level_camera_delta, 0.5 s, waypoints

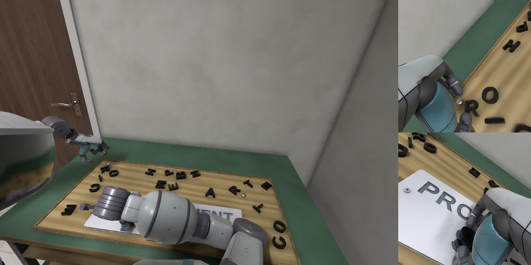R -241 656 493, -1 100 0, 12 0 99, 24, tips 24 27 134, 25 88 135, 9 55 79. L -503 573 766, 0 100 0, -54 0 -84, 23, tips 24 -28 134, 25 -88 135, 9 -54 93. Base. Camera 689, 2 46 89, 100 -5 0

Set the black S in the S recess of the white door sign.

R498511500500500500485t500506498i501494498m500500500 L500500500500500500500t500501500i500500500m500500500 B500500500
